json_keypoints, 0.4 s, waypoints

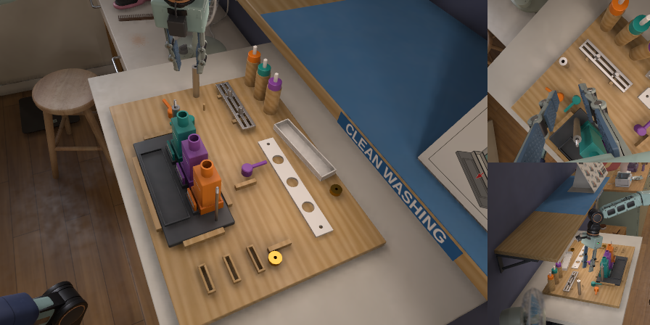R 658 151 175, 18 16 -97, 65 -76 0, 40. Base. Camera 250 -398 671, 48 41 -78, 72 -69 8
{"arm": {"points": [636.6, 132.5, 291.7, 638.8, 174.0, 175.3, 677.6, 128.5, 175.1]}, "base": [0.0, 0.0, 0.000]}

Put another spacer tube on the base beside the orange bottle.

{"arm": {"points": [672.5, 175.8, 266.1, 687.5, 216.4, 150.2, 713.1, 162.4, 150.1]}, "base": [0.0, 0.1, 0.000]}
